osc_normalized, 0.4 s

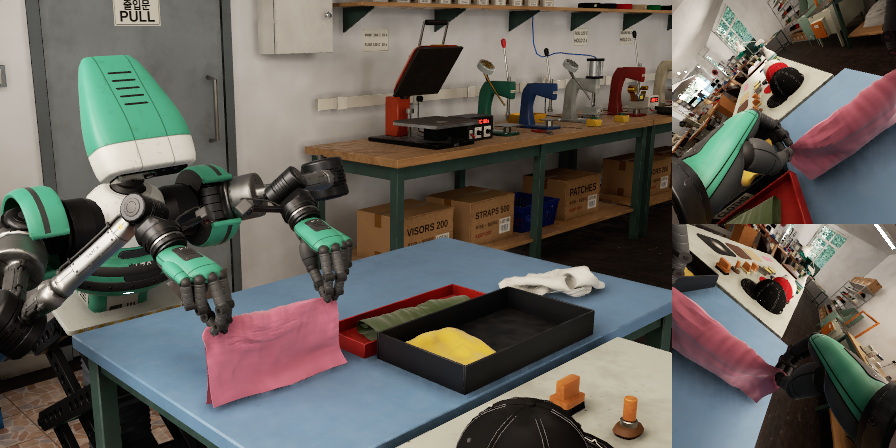R 699 -144 124, 25 2 -97, 96 11 25, 0, tips 17 43 122, 23 57 125, 7 55 123, -10 43 56, -22 42 51. L 698 82 126, 25 -2 -97, -96 9 -25, 0, tips 17 -44 122, 23 -58 124, 7 -56 124, -10 -43 56, -22 -42 51. Base. Camera 1678 -725 555, -74 63 -23, 65 76 -1

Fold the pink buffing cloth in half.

[-0.149, -0.005, -0.101, 0.006, -0.135, -0.002, 1.00, 0.000, 0.000, 0.000, 0.000, 0.000, 0.000, 0.000, 0.000, 0.000, 0.000, 0.000, 0.000, 0.000, 0.000, 0.000, -0.150, -0.001, -0.099, -0.001, -0.146, 0.001, 1.00, 0.000, 0.000, 0.000, 0.000, 0.000, 0.000, 0.000, 0.000, 0.000, 0.000, 0.000, 0.000, 0.000, 0.000, 0.000, 0.000, 0.000, 0.000]
